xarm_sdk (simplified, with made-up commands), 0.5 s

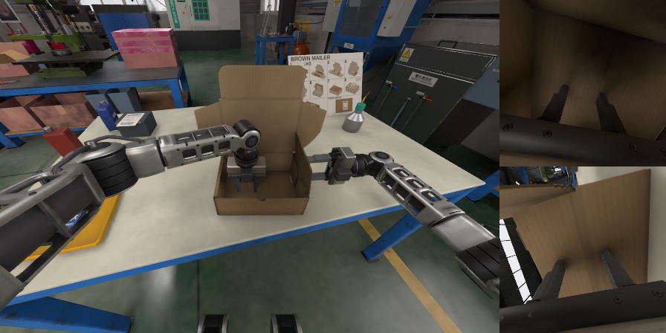R 484 -169 104, -1 100 -8, 0 -8 -100, 59. L 483 10 15, 1 0 -100, 1 -100 0, 45. Base. Head 0 43. Camera 120 0 449, 73 0 -68, 0 -100 0
right.set_servo_cartesian([484.4, -169.3, 103.8, -94.7, -0.2, 0.3])
right.set_gripper_position(459)
left.set_servo_cartesian([483.0, 9.5, 14.8, -180.0, -0.3, 0.5])
left.set_gripper_position(349)
base.move(0.0, 0.0, 0.0)
head.move(-0.1, 42.9)

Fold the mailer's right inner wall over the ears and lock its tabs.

right.set_servo_cartesian([486.8, -158.1, 99.8, -116.1, -0.2, -0.3])
right.set_gripper_position(461)
left.set_servo_cartesian([482.8, 9.1, 0.9, -180.0, -0.2, 0.4])
left.set_gripper_position(353)
head.move(0.1, 42.8)
